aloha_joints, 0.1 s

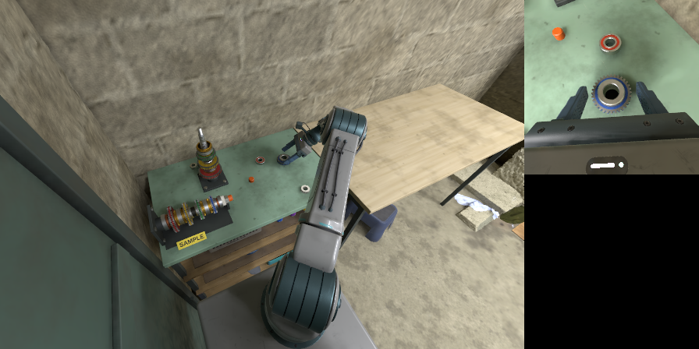R joints 46 68 9 64 37 70 52, 612 -288 42, 28 65 -70, 92 -39 0, 75. Torso joints 519. Camera -6 117 747, 60 -28 -75, -42 -91 0
[0.801, 1.181, 0.149, 1.111, 0.647, 1.223, 0.905, 0.68, 0.519]

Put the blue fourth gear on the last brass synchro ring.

[0.797, 1.212, 0.151, 1.107, 0.651, 1.199, 0.891, 0.68, 0.519]
